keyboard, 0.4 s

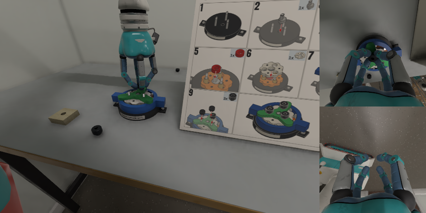R 209 568 -512, -1 100 -1, -87 -1 -49, 30, tips 0 -22 123, 21 0 123, 0 22 123, -21 0 123. L -54 134 308, 0 100 0, 95 0 30, 14, tips 0 13 123, 14 0 122, 0 -14 123, -13 0 123. Base. Head 34 34. Camera 1019, 0 57 82, 100 0 0

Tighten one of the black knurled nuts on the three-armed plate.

L> e51 x13
